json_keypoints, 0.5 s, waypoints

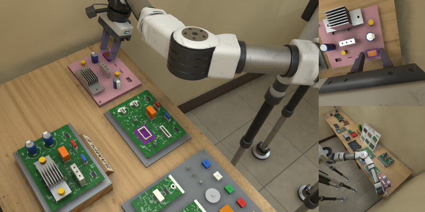R 508 -569 28, 32 -1 -95, -4 -100 0, 43. Base. Camera 902 83 758, -42 -42 -80, -77 64 7
{"arm": {"points": [469.3, -567.6, 141.6, 509.4, -537.8, 28.1, 506.8, -600.5, 28.0]}, "base": [0.0, 0.0, 0.000]}

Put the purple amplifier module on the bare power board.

{"arm": {"points": [470.1, -566.8, 129.7, 508.3, -547.1, 15.7, 506.7, -589.8, 15.8]}, "base": [0.0, 0.1, 0.000]}
